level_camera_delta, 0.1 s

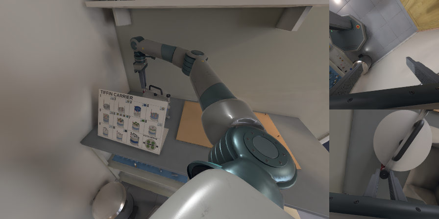R -147 390 701, 0 100 0, -16 0 -99, 25. L -497 266 -369, 0 100 0, -71 0 -70, 128. Base. Head -45 41. Camera 1459, 0 66 75, 100 0 0

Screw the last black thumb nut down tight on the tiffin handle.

R500502500500501500492 L500500500500500500500 B500500500
